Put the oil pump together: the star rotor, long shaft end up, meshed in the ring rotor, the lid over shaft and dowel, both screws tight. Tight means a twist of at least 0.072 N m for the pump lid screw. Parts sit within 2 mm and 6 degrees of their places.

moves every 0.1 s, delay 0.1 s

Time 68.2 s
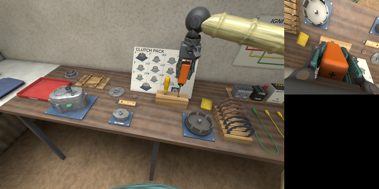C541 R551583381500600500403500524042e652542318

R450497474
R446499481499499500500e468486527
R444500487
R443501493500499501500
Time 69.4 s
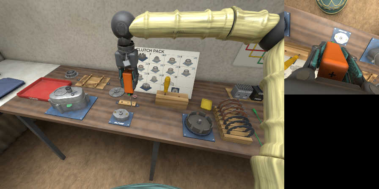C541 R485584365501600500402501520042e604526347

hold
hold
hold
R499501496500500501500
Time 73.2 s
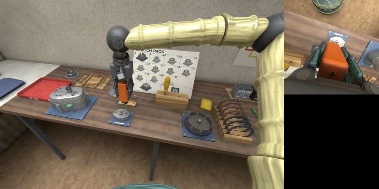C541 R481593360498600501402498522042e601528349

R499506500
hold
hold
hold
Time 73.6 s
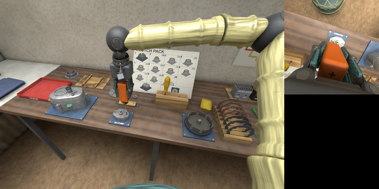C541 R481593360499600501402499522042e601528350

R499505500500501500500
hold
R500506500
hold
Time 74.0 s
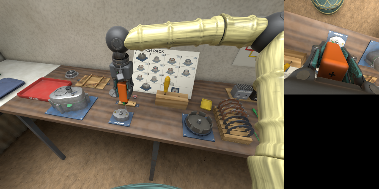C541 R480593360499600501403499523042e601528350

hold
hold
hold
R500499500500500500500
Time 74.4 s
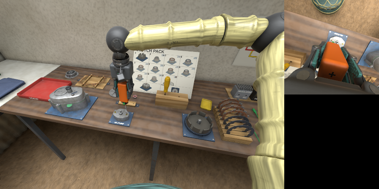C541 R481593359499600501402498521042e601528349

hold
hold
hold
hold
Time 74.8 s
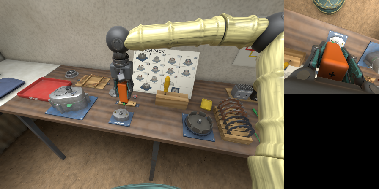C541 R481593359499600501402498520042e601528349

R500494500
R499489501
R497484503
R494479508500502500500
R487476513501501500500
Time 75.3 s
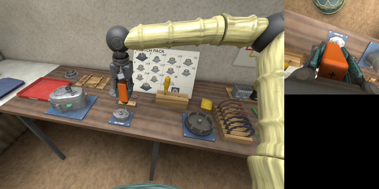C541 R480593359499600500402499520042e601528349

R481486516500500499500
R475499513499499499500
R473502505
R476502494
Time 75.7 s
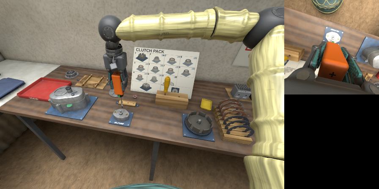C541 R471587366500600499402500521042e590525351

R480503490
R488507494
R495509498
R499505499
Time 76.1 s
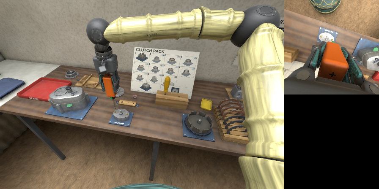C541 R465589364500600500402500520042e585525353

hold
hold
hold
R500500499
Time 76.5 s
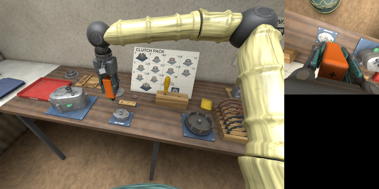C541 R464591363499600500402499520042e584525354

R499502499
R499504498
R499506499
R500506499
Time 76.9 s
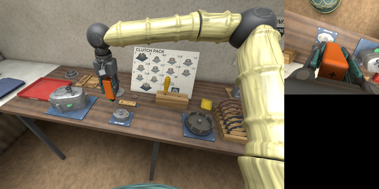C541 R464592363499600500402499520042e584526354

R500507499
hold
R500506500
hold
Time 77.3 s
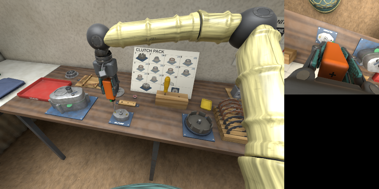C541 R464592363499600501402499520042e584526354

R500506500499501500500
hold
hold
hold
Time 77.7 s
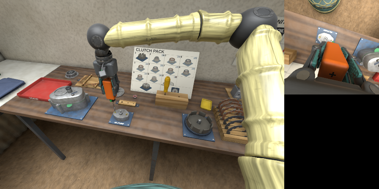C541 R464592363499600501402499521042e584526354

hold
hold
R500506499
R498506500499501499500
